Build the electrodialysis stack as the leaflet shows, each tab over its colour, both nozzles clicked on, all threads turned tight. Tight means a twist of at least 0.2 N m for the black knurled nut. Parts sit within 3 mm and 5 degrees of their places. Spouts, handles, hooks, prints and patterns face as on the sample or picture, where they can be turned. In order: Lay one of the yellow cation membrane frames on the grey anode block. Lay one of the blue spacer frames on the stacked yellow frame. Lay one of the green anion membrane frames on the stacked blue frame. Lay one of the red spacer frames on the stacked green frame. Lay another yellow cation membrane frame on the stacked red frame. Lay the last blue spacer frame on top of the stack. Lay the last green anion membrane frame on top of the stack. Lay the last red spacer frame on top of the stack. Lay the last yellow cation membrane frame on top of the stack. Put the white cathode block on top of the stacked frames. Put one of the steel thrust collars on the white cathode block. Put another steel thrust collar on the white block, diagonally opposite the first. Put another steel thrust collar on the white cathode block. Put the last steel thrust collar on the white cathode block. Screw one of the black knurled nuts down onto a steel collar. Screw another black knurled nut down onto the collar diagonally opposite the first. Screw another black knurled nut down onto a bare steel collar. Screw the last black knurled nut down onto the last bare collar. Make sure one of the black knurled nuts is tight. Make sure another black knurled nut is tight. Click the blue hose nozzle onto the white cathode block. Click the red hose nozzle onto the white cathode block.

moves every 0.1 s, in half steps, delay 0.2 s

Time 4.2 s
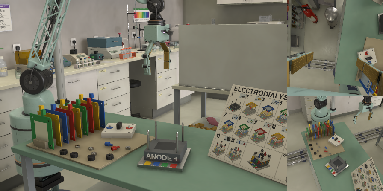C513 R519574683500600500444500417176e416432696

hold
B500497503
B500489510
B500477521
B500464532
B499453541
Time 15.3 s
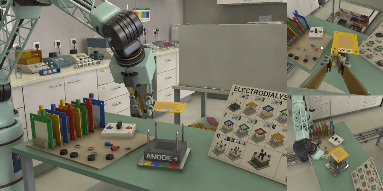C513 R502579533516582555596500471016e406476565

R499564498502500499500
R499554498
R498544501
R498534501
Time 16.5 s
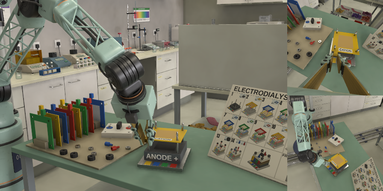C513 R502607533516582556596501471016e412486559

R500526500
R500512500
R500506500
hold
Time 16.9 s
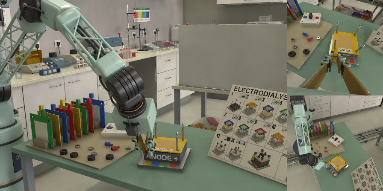C513 R502618533516581556596500471016e414490557

hold
R500500500500500500510
R500500500498500501508
hold
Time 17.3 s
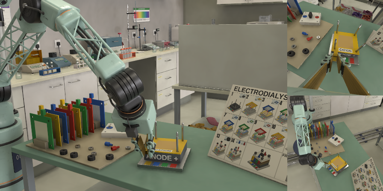C513 R502619533517581556596500471016e414490557

hold
hold
hold
hold
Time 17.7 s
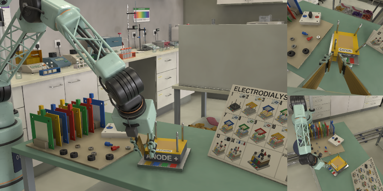C513 R502619533517582555596500471025e414490557

hold
R496474491
R492450484
R484426491497502503500
R479426508491502505500
R472430540484502508500
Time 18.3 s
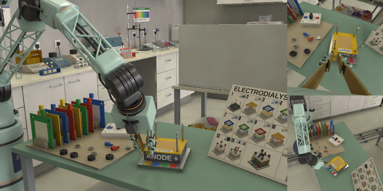C513 R501614532517582555596500471025e413488557

R467440566477504513500
R463446584474504516500
R460446586470504518500
R458444588470504518500
